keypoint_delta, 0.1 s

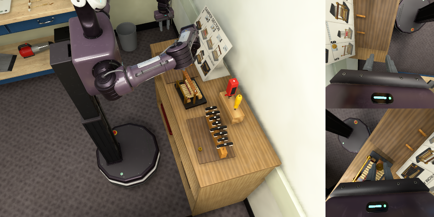R 85 1056 989, -18 98 10, 52 0 85, 21. L -31 969 1240, 0 100 0, -95 0 -32, 33. Base. Camera 1229, -4 83 55, 100 4 0

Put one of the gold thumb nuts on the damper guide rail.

R500502500510500517489499482 L500500500500500500500500500 B500500500
